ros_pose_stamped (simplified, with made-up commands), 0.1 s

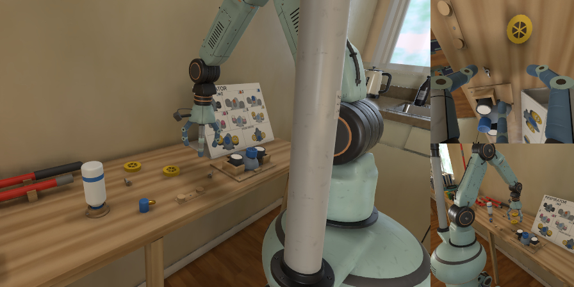R 398 9 104, -1 0 -100, 79 -61 0, 95, tips 0 -56 146, 48 28 146, -48 28 146. Base. Camera -208 497 438, 68 -62 -38, -65 -76 8
pose: {position: {x: 0.3977, y: 0.0090, z: 0.1036}, orientation: {x: -0.897, y: -0.442, z: 0.004, w: 0.001}}
gripper: {position: 0.0953}
thumb: {thumb_x: 0.0000, thumb_y: -0.0558, thumb_z: 0.1464}
index: {index_x: 0.0482, index_y: 0.0278, index_z: 0.1465}
middle: {middle_x: -0.0481, middle_y: 0.0277, middle_z: 0.1464}
base: {forward: 0.0000, left: 0.0000, turn_left: 0.000}

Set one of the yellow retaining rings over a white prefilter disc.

pose: {position: {x: 0.4198, y: 0.0456, z: 0.0937}, orientation: {x: -0.812, y: -0.583, z: 0.001, w: 0.002}}
thumb: {thumb_x: 0.0000, thumb_y: -0.0560, thumb_z: 0.1463}
index: {index_x: 0.0483, index_y: 0.0275, index_z: 0.1464}
middle: {middle_x: -0.0479, middle_y: 0.0281, middle_z: 0.1462}
base: {forward: -0.0001, left: 0.0000, turn_left: 0.000}
